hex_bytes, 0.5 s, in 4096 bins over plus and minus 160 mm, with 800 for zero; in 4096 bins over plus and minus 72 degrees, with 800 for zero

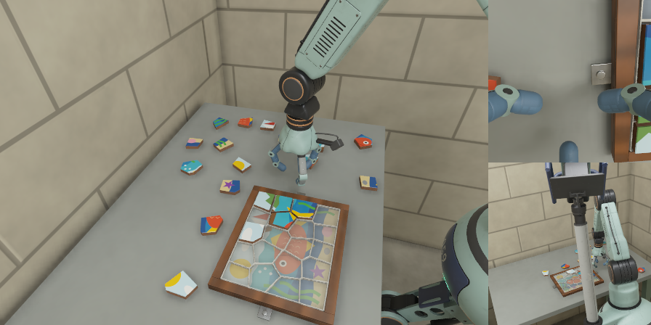R 105 535 594, 0 100 1, -83 1 -56, 53, tips 0 -34 135, 31 17 136, -31 17 136. Base. Camera 580, -3 64 77, 100 5 0

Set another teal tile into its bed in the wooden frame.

5C846089B816811C099EF800800800800800800800800800800800800
